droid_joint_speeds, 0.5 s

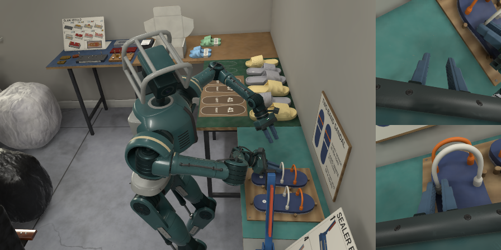R joints 78 -9 -122 85 11 -78 -61, 505 125 48, 90 16 -41, 17 -99 -1, 13. L joints 67 77 -83 116 74 -43 8, 469 279 96, 48 -34 -81, -58 -82 0, 30. Torso joints 404. Base. Camera 462 -937 1088, -27 76 -60, 96 27 -9

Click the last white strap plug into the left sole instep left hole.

[0.00, 0.01, 0.00, 0.01, 0.00, 0.00, 0.00, 1.00, 0.00, 0.00, 0.00, 0.00, 0.00, 0.00, 0.00, 0.72, -0.001, 0.000, 0.000, 0.000]
